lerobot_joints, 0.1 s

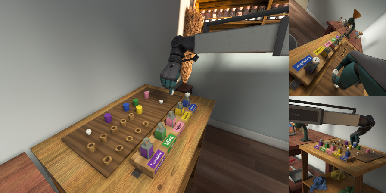R joints 20 83 233 35 -96 -111, 697 -136 91, 0 0 -100, 0 100 0, 0, tips 15 34 122, 16 62 122, 7 33 72, -8 29 66, -17 31 58. Torso joints 684. Camera 498 428 367, 47 -75 -46, -85 -52 -2
{"j1.pos": 20.5, "j2.pos": 82.6, "j3.pos": 232.8, "j4.pos": 34.6, "j5.pos": -95.9, "j6.pos": -110.8, "grip.pos": 0, "thumb_x.pos": 15.2, "thumb_y.pos": 33.6, "thumb_z.pos": 122.1, "index_x.pos": 15.8, "index_y.pos": 61.8, "index_z.pos": 122.1, "middle_x.pos": 6.6, "middle_y.pos": 32.6, "middle_z.pos": 72.1, "ring_x.pos": -7.6, "ring_y.pos": 29.1, "ring_z.pos": 65.8, "little_x.pos": -16.5, "little_y.pos": 30.5, "little_z.pos": 57.7, "t1.pos": 684.0}

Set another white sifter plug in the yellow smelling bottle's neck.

{"j1.pos": 18.0, "j2.pos": 83.3, "j3.pos": 210.8, "j4.pos": 33.4, "j5.pos": -100.7, "j6.pos": -115.6, "grip.pos": 0, "thumb_x.pos": 16.3, "thumb_y.pos": 46.6, "thumb_z.pos": 118.0, "index_x.pos": 17.5, "index_y.pos": 50.1, "index_z.pos": 119.3, "middle_x.pos": 6.6, "middle_y.pos": 32.5, "middle_z.pos": 70.9, "ring_x.pos": -7.8, "ring_y.pos": 29.1, "ring_z.pos": 63.4, "little_x.pos": -15.9, "little_y.pos": 30.8, "little_z.pos": 57.1, "t1.pos": 684.0}
